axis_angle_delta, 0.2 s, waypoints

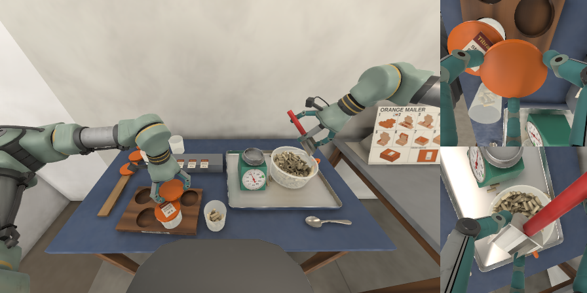R 538 -300 1049, 27 37 -89, 73 -68 -7, 88, tips 0 -11 147, 67 40 145, -53 42 145. L 411 171 923, 1 0 -100, 82 57 1, 77, tips 0 47 146, 41 -24 146, -40 -23 146. Base. Head 0 40. Camera 111 -1 1368, 76 0 -65, 0 -100 0

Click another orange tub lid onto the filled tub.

right position: 0.0 -0.1 0.0; rotation: 0.24 -0.15 -0.96 0.5; gripper: 7.4; thumb: 0.0 2.2 -1.4; index: -0.1 -1.0 0.2; middle: 0.5 -2.1 0.2
left position: -4.3 -11.9 0.5; rotation: -0.05 0.13 -0.99 3.3; gripper: 6.3; thumb: 0.0 -1.7 -0.4; index: -2.2 1.3 -0.6; middle: 2.2 1.2 -0.6
base: 0.0 -0.1 0.0
head: 0.1 0.0
